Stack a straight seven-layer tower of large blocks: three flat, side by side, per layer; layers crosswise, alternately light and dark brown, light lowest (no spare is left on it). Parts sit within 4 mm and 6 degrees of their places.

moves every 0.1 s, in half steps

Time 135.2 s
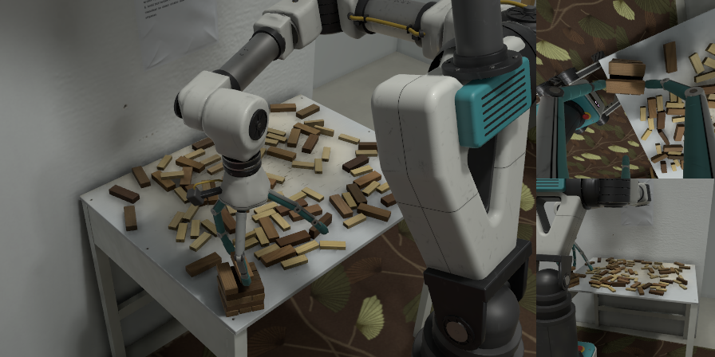C535 R495695463506600502517497598139t500455699i539522698m381569677e531608539

hold
R502502499
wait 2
R499510498
R499516498e499502498
R497524499
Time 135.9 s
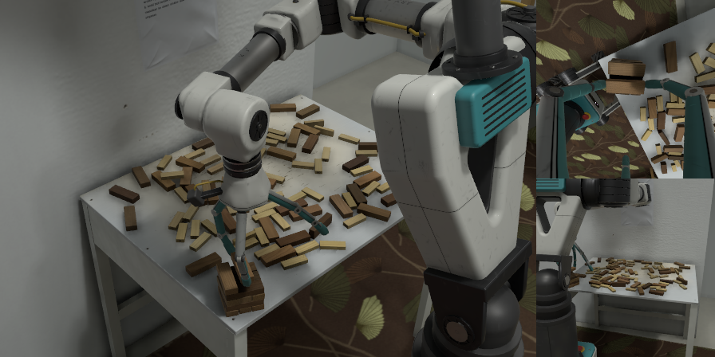C535 R495696463506600502517497598139t500455699i539522698m381569677e531608539

R497528499
R496526497
R498520496
R498512496
hold
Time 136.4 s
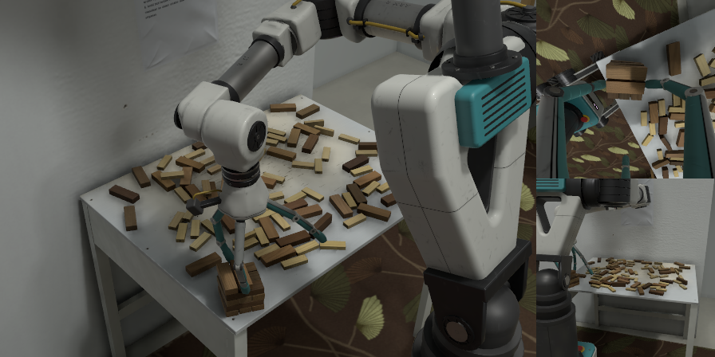C535 R495701463506600502518497598139t500455699i539522698m381569677e530610538

hold
hold
Rt500494501i505503500
Rt500490501i509505500
Rt500488501i511507500
